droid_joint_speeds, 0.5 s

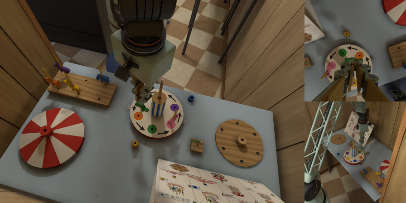R joints -23 38 105 -1 38 -128, 718 286 240, -1 -2 -100, -46 -89 2, 6. Torso joints 150. Camera 994 367 733, -48 -8 -88, -25 97 5

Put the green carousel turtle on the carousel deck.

[-0.09, 0.18, -0.15, 0.00, -0.02, -0.79, 1.00, 0.000]
